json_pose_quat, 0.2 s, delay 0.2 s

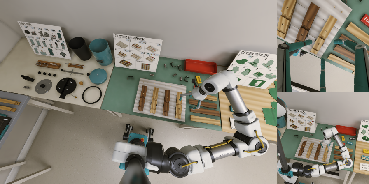R 446 -308 988, 0 2 -100, -1 -100 -2, 80, tips 0 -47 200, 41 23 199, -40 23 199. Base. Camera 171 1 1723, 35 7 -93, 18 -98 -1
{"arm": {"position": [0.446, -0.308, 0.988], "rotation": [0.008, -1.000, 0.007, 0.000], "gripper": 0.080, "thumb": [0.000, -0.047, 0.200], "index": [0.041, 0.023, 0.199], "middle": [-0.040, 0.023, 0.199]}, "base": [0.000, 0.000, 0.000]}

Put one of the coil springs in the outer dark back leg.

{"arm": {"position": [0.449, -0.308, 0.939], "rotation": [0.007, -1.000, 0.007, 0.005], "index": [0.040, 0.023, 0.199], "middle": [-0.041, 0.023, 0.199]}}
